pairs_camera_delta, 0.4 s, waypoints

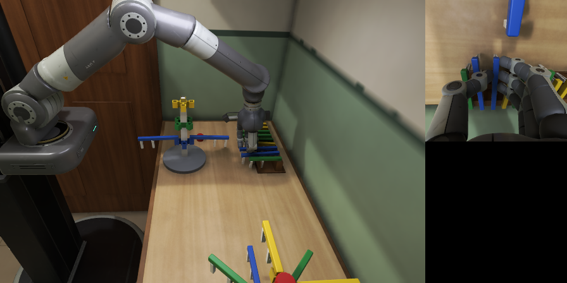R 140 16 1008, 2 77 63, -7 -63 77, 7, tips 0 -17 175, 30 14 179, 0 14 178, -30 13 178. Base. Camera 675, 4 -81 -58

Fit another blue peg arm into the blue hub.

position x=+2 y=-25 z=-18 rotation rx=+0.0 ry=-0.1 rz=+0.1 grip=-7 thumb thumb_x=+0 thumb_y=+12 thumb_z=-5 index index_x=+0 index_y=-9 index_z=-3 middle middle_x=+0 middle_y=-7 middle_z=-3 ring ring_x=+0 ring_y=-7 ring_z=-3 | base forward=+0 left=+0 turn_left=+0.0
